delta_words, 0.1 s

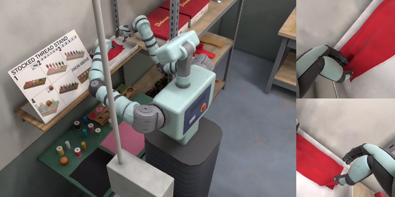R -189 1021 1537, -32 94 8, -73 -30 61, 40, tips 13 13 104, 17 65 105, 3 66 105. L -328 1108 1413, 0 100 0, 78 0 -62, 12, tips 13 -31 102, 18 -54 104, 3 -58 104. Base. Camera 1544, -2 71 71, 100 2 0

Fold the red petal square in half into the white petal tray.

R right 0t500500500i500500500m500499500 L right 3 down 1 near 2 tipaway 0 open 5t499506503i500499501m500503502 B500500500
